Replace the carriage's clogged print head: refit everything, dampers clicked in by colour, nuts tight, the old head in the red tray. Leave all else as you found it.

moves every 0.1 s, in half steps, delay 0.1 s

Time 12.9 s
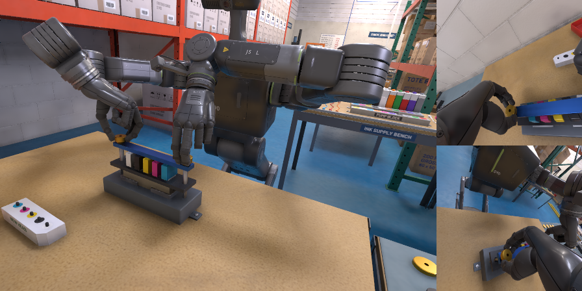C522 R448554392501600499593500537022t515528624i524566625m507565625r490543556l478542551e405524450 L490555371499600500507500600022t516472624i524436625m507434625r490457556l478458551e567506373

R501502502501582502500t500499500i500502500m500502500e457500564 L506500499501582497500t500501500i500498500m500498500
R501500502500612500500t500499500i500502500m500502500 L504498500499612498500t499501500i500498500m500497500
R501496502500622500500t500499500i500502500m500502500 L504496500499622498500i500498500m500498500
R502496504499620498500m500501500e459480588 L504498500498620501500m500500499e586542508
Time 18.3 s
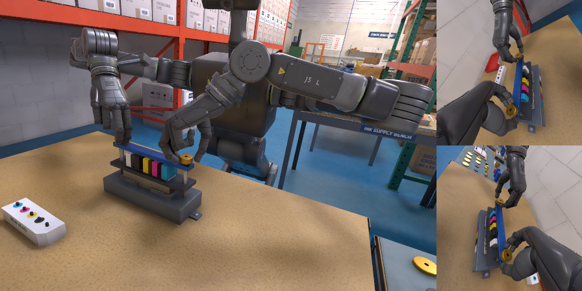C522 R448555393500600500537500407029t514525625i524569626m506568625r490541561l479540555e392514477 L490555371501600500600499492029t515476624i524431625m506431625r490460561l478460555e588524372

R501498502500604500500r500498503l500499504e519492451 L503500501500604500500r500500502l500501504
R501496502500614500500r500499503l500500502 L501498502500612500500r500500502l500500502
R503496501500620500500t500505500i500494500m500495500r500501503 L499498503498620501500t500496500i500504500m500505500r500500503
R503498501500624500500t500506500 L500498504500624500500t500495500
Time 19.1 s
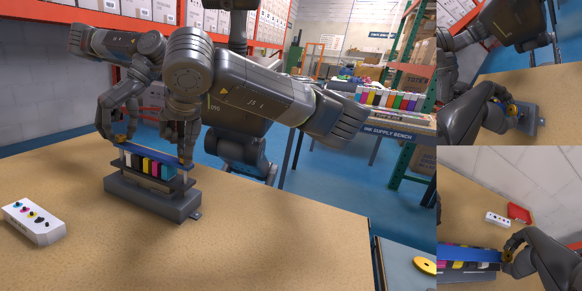C522 R449555392500600499422499437022t514527625i524564626m506565626r490540566l478539559e404506456 L490555371500600501522501402023t515473625i524434625m506435626r490460566l478461559e562526370

R499498503502398499500t504521493i499491497m500492496r500500497l501500497e449528578 L503498501497396499500t502477492i499510497m500510495
R501496502500380500500t503521493i499491497r500500497 L501498502500380500500t502479493r500500497
R501496502498378501500t502521493i498490497r500500497l501500498 L501496502500380500500i498509498m499511496r500500497l500500498
R500496500497386499500m500492497r500500497l500500498 L501496502499386503500t503479493l501500498
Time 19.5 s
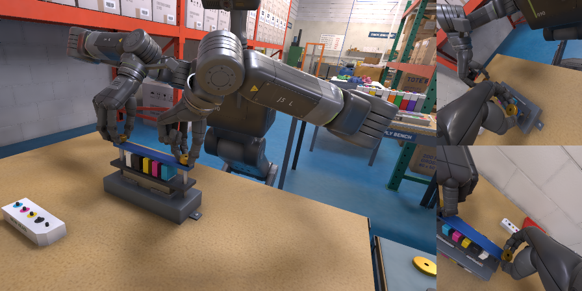C522 R449555393500600501477501403019t516529624i524564625m506564624r490540562l479539556e394513471 L490555371501600500577499437020t514471624i524436625m507436625r490460562l479460556e581526371

R500496500497392499500t501520493r500500497l500500498 L501496502499392503500r500500497l501499498
R500496500500398500500e489530517 L501496502499398503500r500499497l500499498
R500496500500398500500r500501497l500501498e498520496 L501496502501398502500
R500496500500396500500 L501496502501396502500r500499497l500500498
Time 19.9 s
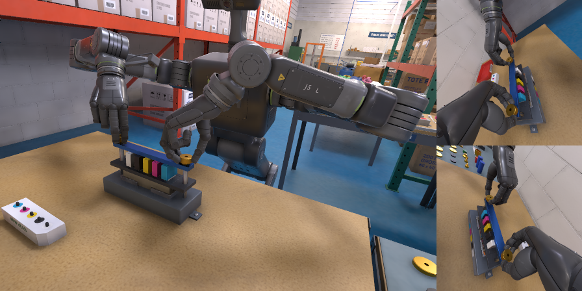C522 R448555393500600501547501412019t516529624i523564625m506564624r490540559l479540554e391519476 L490555371501600500600499504019t514471624i523436625m506436625r490460559l479459554e591521373

R503496501497394499500 L501496502500394500500e483450502
R503496501498392501500t500520493i499489496r499501499l500501498e521524438 L500496500500392500500i499510497r500499498l500499498
R503496501500384500500 L500496500498384501500
R503496501501380502500e547508406 L500496500498380501500e408454498
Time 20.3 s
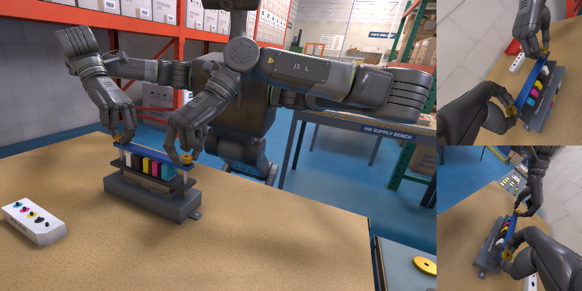C522 R448555392500600499593500464019t516530624i524564625m506564625r490541557l478541552e395524465 L490555371501600500573499568019t514471624i524436625m505436625r490459557l478459552e584512373

R503496501501376502500r500502499 L500496500498378501500t504479493r499498499
R501496502501392502500t500513496i498493498m500495498r500501499 L501496502500392500500t502486496i499506498m500507497r500499500e400454509
Rt500503500i499498500m500499500r500499500 Lt501497499i500501499m500502499r500501500
R502496504501498502500t500499500i500501500m500501500r500499501 L503496501500498500500t500501500i500499500m500499500
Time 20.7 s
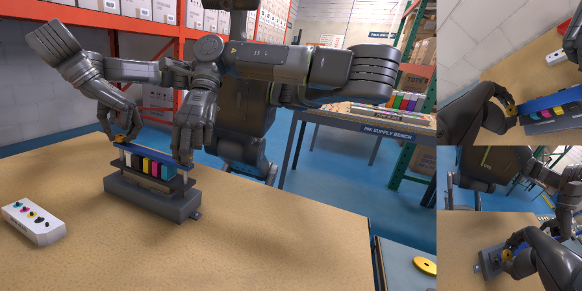C522 R448555392501600500593499537020t516529624i524565625m506564625r490542556l478541551e405524450 L490555371500600500507500600020t514471624i524436625m506437625r490458556l478458551e568504374

R502496504501560502500t499498500m500501500 L503498501502560499500t500501500i500498500m500498500r500501500
R502498504501598502500t499498499i500501499m500502499e450498575 L501498502502600499500t500501500i500498500m500498500e591530496
R502498504501616502500t500498500i500502500m500502500 L501498502500616500500t500501500i500497500m500497500
R501498502500616500500i500502500m500502500 L501498502500616500500t500501499
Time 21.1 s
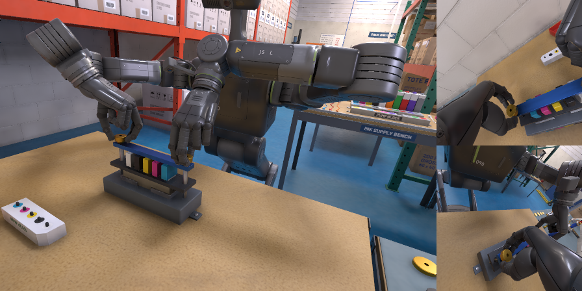C522 R449555392500600500599500486025t515526624i524566625m506566624r490542557l478541551e397524462 L490555371501600500556499583025t514474624i524434625m506434625r490459556l478458551e582508373

R501498502500610500500m500501500e466480580 L503498501500610500500t500501500i500499500
R501498502498606501500i500501500m500501500r500500502l501498502e476462570 L503498501501606502500m500499500r500500501l500501501
R502498504498600501500r500498503l501497503 L503498501501602502500r500502503l500502504
R502496504499600498500r500499506l500499505e495454537 L500498500501600502500i500499500r500501505l500501503
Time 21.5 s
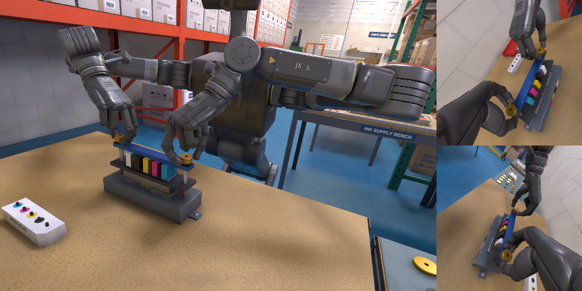C522 R448555392499600500571501429028t516525624i524568625m506568625r490541558l479540552e392518475 L491555371501600500594499533028t514475624i524432625m506432625r490459557l478459552e592516374

R501498502499598498500t499500500i499501500r500500504l500500503 L500498500501600502500m501499500l501501505e475558486
R501498502499600498500m500501501r500500503l501499503 L500498500500602500500t501500500r500500503
R503498501500602500500r500500502l500500502e514490463 L501500502500602500500r500500505l501501504
R502496499500608500500r500500502l500500502 L501498502500608500500r500499504
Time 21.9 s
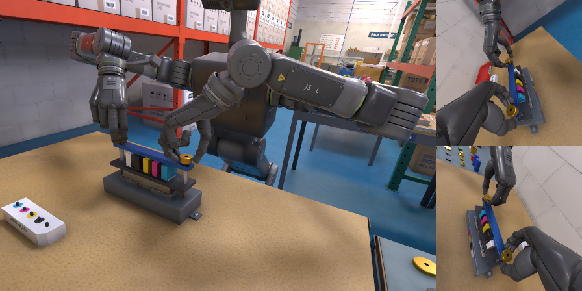C522 R449555393500600500504500400029t515525624i524569625m506569625r490540563l479538557e393511475 L490555371501600500591499459029t515475624i524431625m506431625r490460563l479461557e584525371

R500496500500618500500t500502500i500499500m500498500r500500503l500501503 L501498502500616500500t500499500m500502500r500499503l500500502
R500496500498622501500t500505500i500495500m500494500 L501498502500622500500t500496500i500503500m500505500
R503496501500620500500e562458409 L501498502500618500500
R503498501500580500500t501500500i500495500m500496500 L499498503500578500500t500496500i500503500m500505500
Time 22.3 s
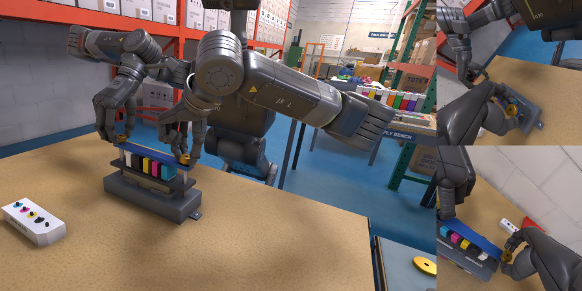C522 R449555392500600499439500421024t514526625i524566625m506565626r490540566l478539560e402506459 L490555371500600500544500410025t515473624i524433625m506434625r490459566l479461559e565528370

R501496502501526502500t501507498i500499499m500497498 L502496504499526498500t500501500i500503501m500500499
R500498504501462502500t503516496i499495498m500493497r500500497l500500498e479504529 L504498503497460499500i500503501m500499500
R502498504501414502500t503524492i499492497m500490495l501500497 L503498501497414499500t500493499i499501500m500504499
R501498502500388500500r500500497 L503498501498388501500t501484496i499505498m500509497r500500497l500500498e605500500
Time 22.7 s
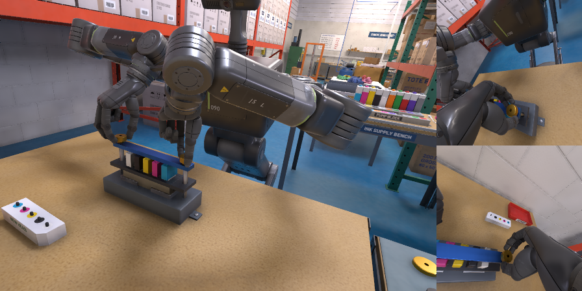C522 R449555393500600500441500419020t516529624i523564625m506563625r490540564l479539558e401505462 L491555371501600499546499411023t515473624i524436626m506434626r490459566l479461559e568528370

R501498502500382500500t501522493i499490498m499490496r500500497l501501497 L500498500501382502500t502477493i498509496m499513495l501500497
R500496500500386500500i498490497r500500497 L500498500501384502500
R500496500500392500500r500500497l500500498 L500496500499390503500t502478493i498510497m499513495r500500497l501499497
R500498500499396498500t500521493m500489496r500500497l500500498e484534529 L500496500499396503500t501483495i499507498m500510497e559468513
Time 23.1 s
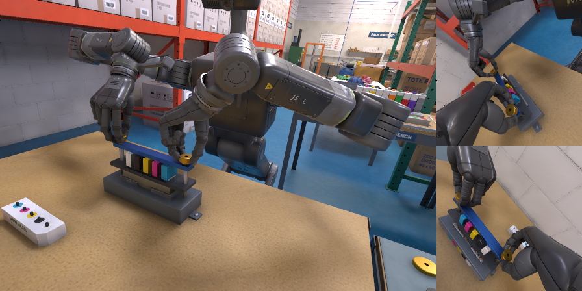C522 R449555393499600501504501400019t516529624i523564625m505563625r490540561l479540555e392514475 L491555371501600500592499460019t516470624i524436625m506436625r490460563l479461557e586526371

R500498500499398498500 L500496500499398503500t501485496i499506498m500509497r500500497l500500498
R500498500500398500500m500490496r500501497l500501498e501520486 L500496500499398503500t500483495i499508498m500510497r500500497l500500498
R500498500498396501500 L501498502500396500500t501480493m500511495l500500498
R501496502498394501500 L500496500501394502500t501478492i499510497m500512495r500499497l500499498e468482495
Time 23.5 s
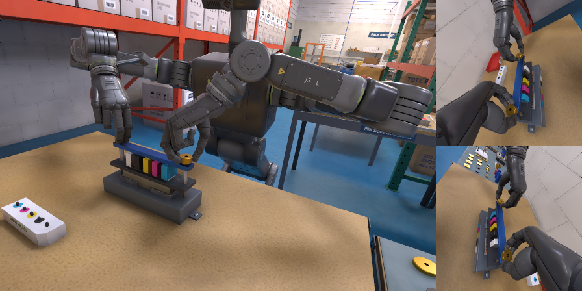C522 R449555393500600500567500426019t516529624i523564625m506563625r490541558l479541553e392519474 L490555371500600500596500528020t516471624i524436625m506436626r491460559l479460554e591518373

R501498502500388500500t499522493i499490497r499501499l500501498 L500498500501388502500m499513495l500499498
R500498500501384502500 L500496500499384503500r499499498
R501498502500378500500e551508402 L500496500500378500500t501478493i498509497r499499499l500499499e401452497
R503498501500376500500t498521493r500502499 L500496500500376500500e389442505
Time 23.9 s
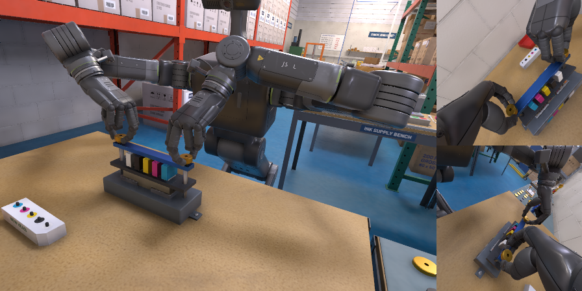C522 R448555392500600499600500502019t516529624i524564625m505563625r490542557l478542551e399524459 L490555372500600501542500591019t515471624i524437625m506436626r490458556l478459551e577513371

R503496501501404502500 L503496501497406499500e414442513
R503496501501450502500 L503496501497450499500
hold
hold
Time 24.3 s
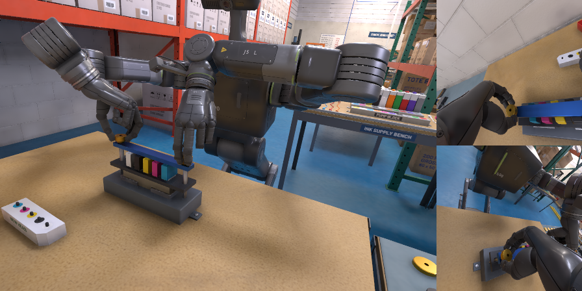C522 R448554392502600500590499543019t516530624i524564625m505563625r490543556l478542551e405523449 L490555371500600499500501600019t515471624i524437625m506437626r490458556l478458551e566506373

Rt498520493 L503496501502502499500t501479493i499507498m500511495r500499500
R501498502500506504500t499510497i499495498m500495498 L503496501502508499500t501490497i499503499m500505498
R502498504500520504500t500499500i500501500m500500501 L503496501500522500500t500501500i499500500m500501500r500501500
R501498502499558503500m500501500 L503498501500558500500i500499500m500499500r500501500
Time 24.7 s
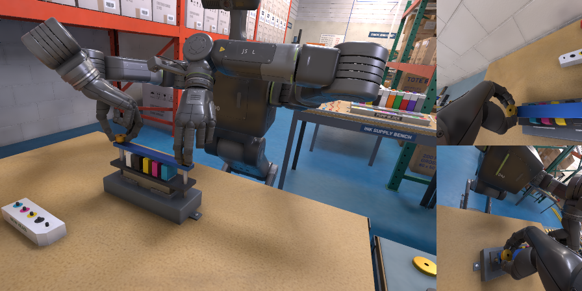C522 R448554392501600499592500538021t515529624i524565625m506564626r490543556l478542551e404523450 L490554371500600500506500600021t516472624i524436625m506436626r490458556l478458551e568507373

R501498502501594502500t500499500i500502500m500501500e452500571 L503498501500594500500t499501500i500499500m500498500e588524498
R501498502500618500500t500499500i500502500m500502499 L504498503500616500500t499501500i500498500m500497500
R502496504500620500500t501498500i500502500m500503500 L502498504500620500500t499502500i500497500m500496500
R502498504500616500500t501498500i500502500m500502500e465478583 L501498502500616500500t499502500i500497500
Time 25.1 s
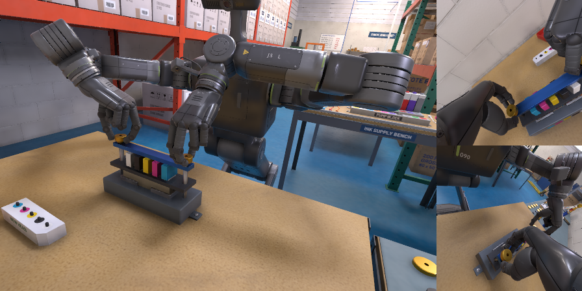C522 R448554392500600500598500479025t515527624i524567625m506566625r490543556l478542551e395522466 L490554371501600500561500579025t515474624i524434625m506434626r490459556l478458551e585513373

R501498502500608500500i500501500e478458569 L500498500501610502500i500498500m500499500
R501498502499602498500m500501500r500499502l500499501 L502498499501604502500i500499500m500499500r500501504l500501501
R502498504499600498500r500497503l500498504 L503498501501600502500l501502505
R502498504499598498500t499500500r500497505l501497504e504456516 L501498502501598502500r500501507l500501504e478554489
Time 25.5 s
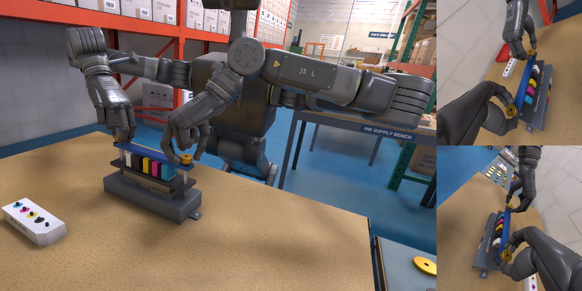C522 R448554392500600500560500420028t516525624i524568625m506568626r490542557l478541551e392515477 L491554371501600500598499518029t515476624i524431625m506431626r490459558l478459552e591520373

R503498501500598500500m501501500r500499506l501499505 L499498503501598502500m501500499l500501503
R500496500500598500500r500500505 L501500502500600500500r500500504l500500502
R503496501500604500500r500499503l500500502 L501498502500604500500r500500502
R501496502498614501500m500499499r500500503l500500503 L501498502500614500500t500499500r500500502l501501504
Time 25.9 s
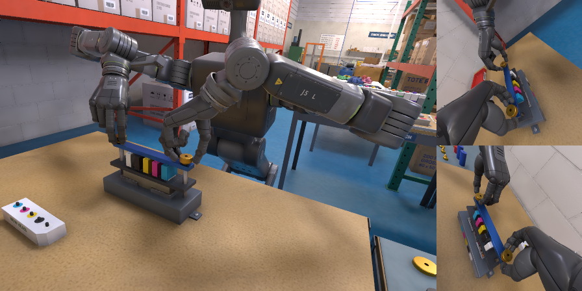C522 R448555393500600500489500401029t515525624i524568625m506569626r490540564l478540557e395506474 L491554371500600500584500446029t515476624i524431625m507431625r490460565l478460557e581528370

R503498501498622501500t500505500i500496500m500494499 L501498502500620500500t500494500i500504500m500505500
R502498499500622500500m500495500 L501500502500622500500e387492502
R503498501500590500500t500505500i500496500m500496500 L501498502500590500500t500495500i500504500e419478505
R501496502501538502500t501502499i500501500m500501500 L499496503497538499500t500498499i500499500m499500500
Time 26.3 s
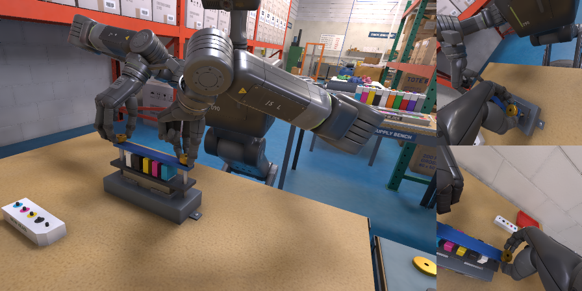C522 R449555392500600499424500435023t513526625i524565625m506565625r490540566l478539559e406499458 L490555371500600501524501403023t515473625i524435625m506435625r490460566l479461560e562527370

R500498504501474502500t503511497i499497499m500496498r500500499l501500499 L501498502497472499500t500489497i499503499m500503498r500500499l500499498e529486498
R501498502502422499500t504519494i499493498m499492497r500500497l501500497 L501498502497420499500t501481494i499508498m500508497r500500497l500500497
R501498502502392499500t503523492i498490497m499490496 L501498502500390500500t501483495i499507498m500507497l501500497
R501496502500382500500t501522493r500500497e443548583 L501496502500382500500t503484495r500500497l501500497
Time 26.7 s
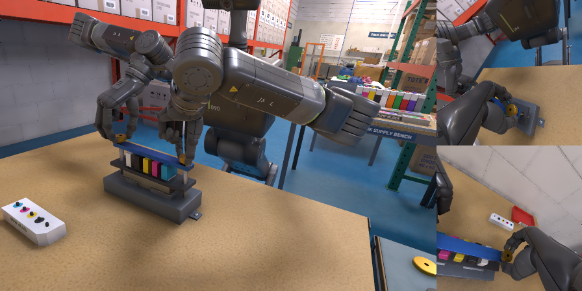C522 R449555393500600500445500416020t516529624i524564625m506564625r490540564l479539557e399504466 L490555371500600500552499414020t514471624i524435625m506435625r490460564l479461558e573526370

R501496502498386501500r500500497l500500498 L501496502499386503500t503481494i499508498m499509497r500500497
R500496500499392498500l501500498 L501496502499394503500t503483495i499507498m500507498l500500498
R500498500499400498500t500521493i499490497r500500497l501501498 L501496502499400503500t502486496i499506498m500506498r500500497l500500498
R500498500499402498500r500500497l500501498 L501496502501402502500l500500498
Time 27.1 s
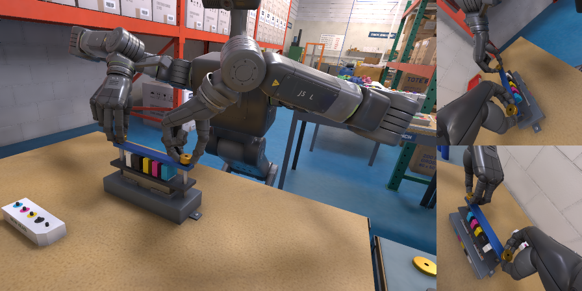C522 R449555393500600501525501403019t516529624i523564625m505563624r490540560l479540555e392512477 L491555371500600499598500480020t515471624i524436625m506436625r490460561l479461555e589523372

R500496500498402501500 L499496503501402502500r500499497l500499498
R500496500500398500500t499521493r500501497l500500498 L499496503501400502500t503484495m499507497l500499498
R501498502500396500500 L499496503500396500500t503482494i499508498m499508497r500499498e480450502
R501498502500392500500l500501498 L500496500500392500500t503479493i498509497m500509496r500499498l500499499
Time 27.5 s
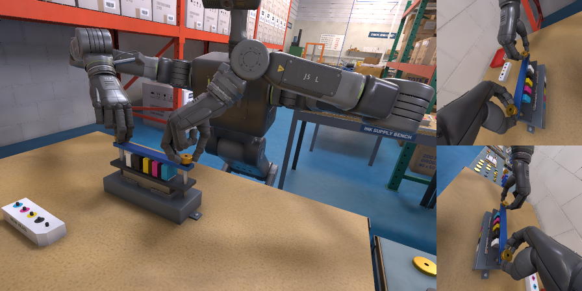C522 R448554393500600500575500433019t515529624i524564625m505563624r490541558l479540553e392520472 L491555371500600500593500538020t515470624i524435625m506436625r490459558l479460552e590516373

R501496502500386500500 L500496500500386500500l500499499
R503496501500380500500t499521493r499501499e546512405 L500496500500380500500t503479493r499499499e407454496
R503498501501376502500 L500496500500376500500r499498499l500499499
R503496501501392502500t499514496i499494498m500494498r500501500 L500496500497392499500t502486496i499506499m500506498r500499500e396454509
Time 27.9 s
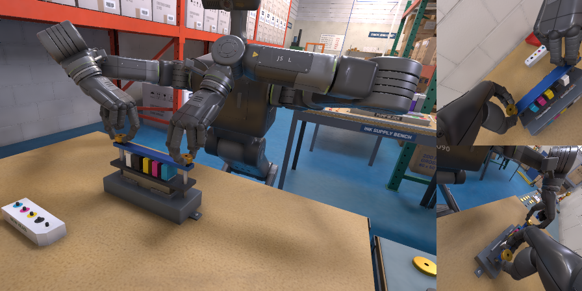C522 R448554392500600499599500514019t515530624i524564625m505564625r490542556l478542551e400523456 L490555372499600501531500595020t515470624i523436625m506436624r490458556l478459551e575507373

Rt500503500i500498500m500498500r501500500 Lt501497499i500501500m500501500r501500500l500500501
R502496504501498502500t500499500i500501500m500501500 L500496500499500498500t500501500i500499500m500499500l500501501
R502498504501558502500t500499500i500501500m500501500r500499500e469498544 L503496501502560499500t501501500i500498500m500498500r500501500
R502498504501598502500t499498499i500502499m500502499 L503498501502598499500t501501500i500497500m500498500
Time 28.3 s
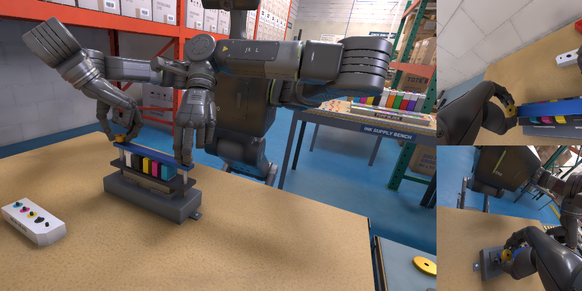C522 R448554392500600499597500525023t515527624i524566625m506565625r491542556l478542551e402523454 L490554371500600500521500598024t515473624i523435625m506434625r491458556l478459552e572505373

R502498504501616502500i500502500m500502500 L504498503499614498500m500498500e600534500
R502498504500618500500t500499500e457482589 L503498501499616498500i500500499m500499500
R501498502499612498500t500499500m500501500r500500502l500499501 L503498501500612500500i500501500
R501496502499606498500m500501500l500500503e480458568 L502498499501608502500t500501500i500500501r500501502l501500501
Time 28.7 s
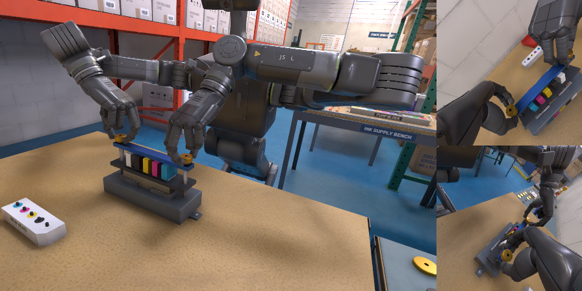C522 R448554392499600500591501458026t515526624i524568625m506567625r490541556l478541551e393520470 L490554371501600500577500564026t516474624i523433624m506433625r490459556l478459552e589511374

R502500504499602498500t500499500r500501504l500499503 L502500499500604500500i500500501
R503498501499598498500m501501500r500499504l501498506 L502498499500600500500i500499500m500499500r500502503l501502502
R503496501499598498500r500499503 L501498502502598499500r500500506l501502503e476564486
R501496502500598500500i500501500 L501498502502598499500i500499500l501502503
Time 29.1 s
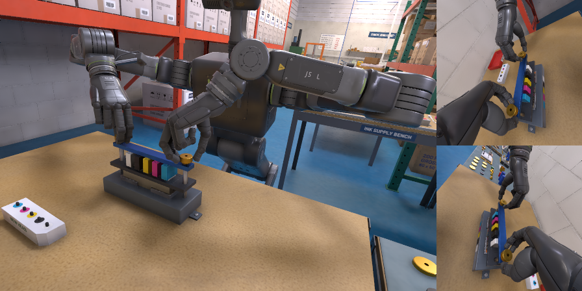C522 R449555392500600500544500410028t515525624i524568625m506568625r491541561l479539556e392512478 L490554371501600499600499500027t515474624i523433625m506432625r491460559l479460553e590520373

R501496502500600500500r500500502l500500502 L501500502502598499500i500499500l500500502
R503498501500606500500 L501498502500604500500r500500502l500500502
R503498501500614500500i500499500r499500504l500500502 L501500502500614500500t500499500i501500500r499500503l500500504
R502496499500620500500t500504500i500496500m500496500 L501498502500622500500t500495500i500504500m500504500
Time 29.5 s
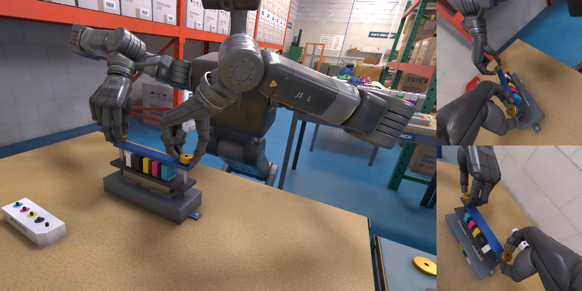C522 R449555393500600500477500403028t515525624i524569625m507568625r491540563l479539559e397504469 L491554371501600500577499437028t515474624i523432625m506432625r491460564l479461557e576528370

R500496500500622500500e566458408 L501498502500622500500
R501496502498586501500i500496500m500496500r500500501 L499498503500584500500i500504500m500504500
R502496504499532503500t501501500i499500500m500501500 L499496503500532500500i499500500m500501500
R502500504501468502500t502509498i499497499m500498499r500500499l500500498 L501498502497466499500t499489497i499504499m500503499r500500498l500499499
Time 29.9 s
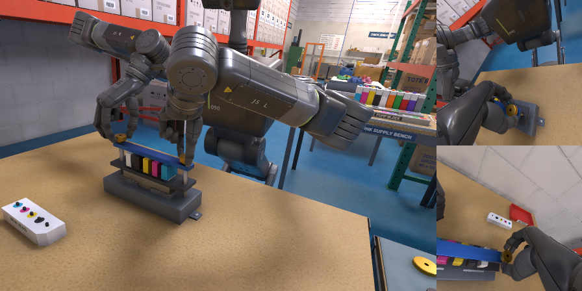C522 R448554392500600499422499438024t513526624i524565625m507565625r490540566l479539560e406499458 L490554371500600501521501402022t516472625i524435625m506435625r490460566l479461559e561528370

R501500502502418499500t503517495i499494498m499494497r500500497l501500497 L501498502497416499500t500480494i499508498m500507497r500500497l501500497e577500495
R501498502502390499500t502518495i499492498m499493497 L501498502500390500500t501478492i499509497m499509496
R499498503500382500500t501515496r500500497l501501497e444546582 L501496502500384500500t502485495i499506498m499506497r500500497l501499497
R498498501500386500500t500517495i499492498m500493498r500500497 L499496503501388502500r500500497l501500497
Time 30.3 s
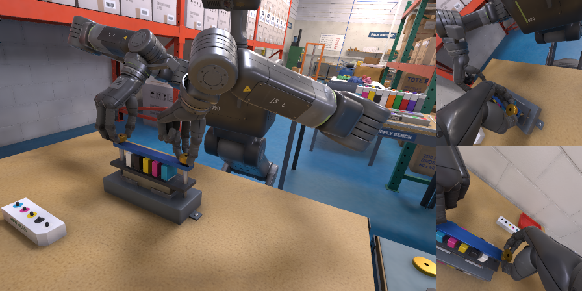C522 R449554393500600500465500406020t515529624i524564625m506564624r490540563l479539557e396506470 L491555371501600500569499428020t514470624i524436625m506435625r490460564l479461557e578528370

R498496501499394498500t500519494i499491497m500492497l501500498 L499496503499394503500
R500498500499400498500r500500497l500500498 L501496502499398503500t502486496m500506498r500500497l500500498e557472513
R500498500499402498500t500520494i498489497m500490497l500500498 L500496500500402500500t502484495i499507498l500500498
R500498500499402498500r500501497l500500498 L500496500501402502500t502486496i499506498r500499497
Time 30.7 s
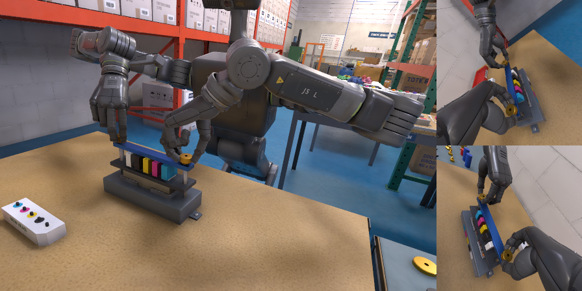C522 R449554393499600500535501406019t515529624i524564625m506564624r490540560l479540554e392514477 L491554371501600500600499490020t515470624i523435625m506435625r490460560l479461554e590523373

R500498500499400498500l500501498 L500496500501400502500t502485496i499507498r500499497l500499498
R500498500500398500500 L500496500498396501500e473478496
R500498500502392499500t499521493r500501498l500501498 L498496501500392500500t502481494i499509498m500508497r500499498
R500498500502384499500 L498496501500384500500t502479493i499510497m500509496r500499499l500499499
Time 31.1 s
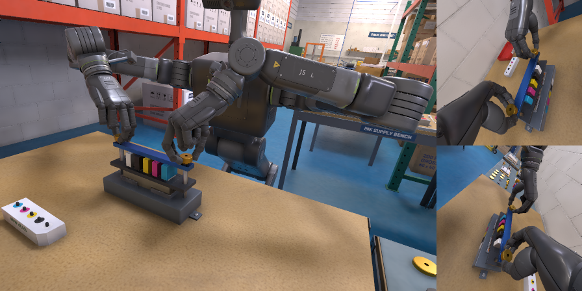C522 R448554393499600500590501457019t515529624i523564625m506564625r490541558l478541552e394521469 L491555372501600500578499562020t515470624i524435625m506435625r490459557l478460552e587518372

R500498500502378499500 L500496500498378501500e407450496
R501498502500376500500t499520493r500502499l500501499 L500496500498376501500r500499499l500499499e396446502
R503498501500394500500 L500496500498394501500t503479493m500509497r500499499l500499500e408440511
R503498501502436499500 L500496500499436498500
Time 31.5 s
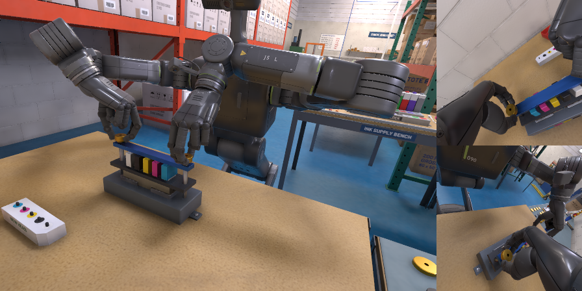C522 R448554393500600499594500533019t515530624i523564625m506564625r490543556l478542551e403523452 L490555372499600500512500599019t514470624i524436625m506435624r490458556l478458551e569509372

R503498501503474501500 L502496499499474498500
L502496499
Rt498518494i499490497m500491496r499500500
Rt498516495i499491497m500492497 Lt504482494i498507498m499508497
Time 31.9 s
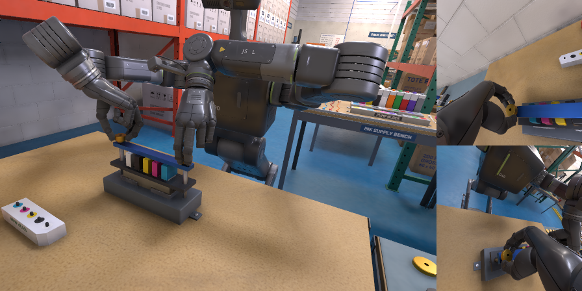C522 R448554393500600500590500544019t515530624i523564625m506564625r490543556l478542550e406523449 L490554372500600499500501600019t514470624i524436625m506435625r490457556l478458551e566506373

R501498502500506500500t499507498i500496499m500497499r500501500 L503496501502506499500t501492498i499503499m500503499
R501498502500516500500t501500500i499501500m500500501r501500500 L503496501502516499500t500501500i500499500m500499500
R501498502500550500500t501499500i499502500m500501500 L503496501502550499500
R503498501500590500500t501498500i499502500m500501500e453498569 L501498502500588500500t499501500i500499500m500498500e582520496
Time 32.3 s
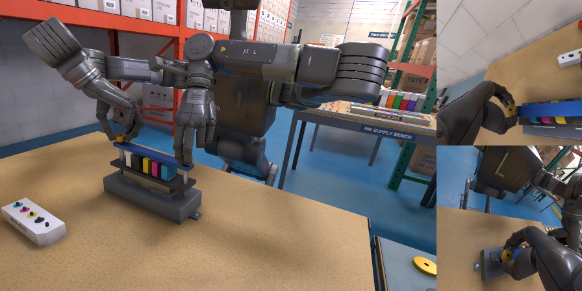C522 R448554393500600500593500537022t514528624i524565625m506565626r490543556l478542550e403523452 L490554371500600500508500600022t515472624i524435625m506434625r490457556l478458551e569507373

R501498502500616500500t500498500i500502500m500502499 L503498501500614500500t499502500i500498500m500498500
R502498504498620501500t500498500i500502500m500502500 L504498503500622500500m500498500
R502498504500616500500t500499500m500502500e462478586 L503498501500618500500
R501496502499608498500e475462572 L503500501501610502500t500501500r500501502l500501501
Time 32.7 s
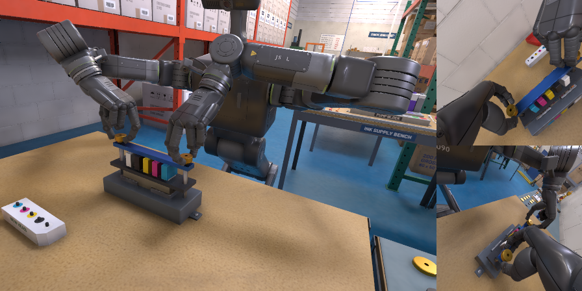C522 R448554393499600500593501464027t514526624i523568625m506567625r491543556l478542550e394521469 L490554372501600500573499568026t514474624i524433625m506432625r490457556l478458551e587514373

R501496502499602498500t501499500r500497503l500499503 L500498500501604502500r500503503l500500503
R501498502497600499500r499498506e496456539 L500498500503600501500i500499500r500502506l500501504
R501498502499598498500m500501500r499499505l501498506 L500498500503598501500m500499500r500501504l501503504e484548491
R503496501499598498500r500500503l500499503 L501498502501598502500r500500503l501502505
